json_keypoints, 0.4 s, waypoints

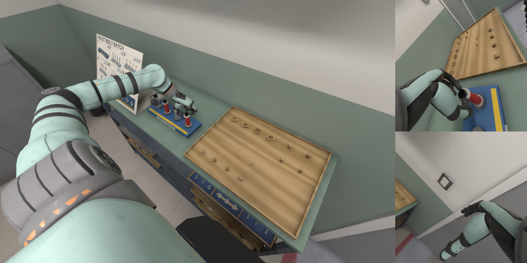R 405 -350 508, 0 0 -100, 100 0 0, 81, tips 13 -10 103, 18 89 104, 3 90 105. L 427 429 89, -2 1 -100, -61 80 2, 13, tips 15 -21 91, 14 -57 92, 6 -37 61. Base. Head 40 47. Camera 99 53 580, 45 44 -78, 64 -76 -6
{"right": {"points": [404.8, -350.3, 627.8, 354.2, -350.1, 508.0, 454.8, -350.2, 507.7], "thumb": [12.6, -10.4, 103.3], "index": [17.8, 89.0, 104.3], "middle": [3.4, 89.6, 105.3]}, "left": {"points": [429.3, 426.9, 208.6, 417.4, 441.7, 89.0, 437.4, 415.5, 88.3], "thumb": [14.7, -21.3, 90.6], "index": [14.2, -57.2, 91.8], "middle": [5.6, -36.5, 61.1]}, "base": [0.0, 0.0, 0.000], "head": [0.701, 0.819]}

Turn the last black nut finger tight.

{"right": {"points": [406.2, -350.9, 627.2, 355.5, -350.9, 507.3, 456.1, -351.0, 507.0]}, "left": {"points": [429.8, 427.8, 208.0, 411.5, 430.5, 88.3, 444.1, 425.2, 87.8], "thumb": [14.7, -21.4, 90.6], "index": [14.1, -57.3, 91.9], "middle": [5.6, -36.6, 61.8]}, "base": [0.0, -0.2, 0.000]}
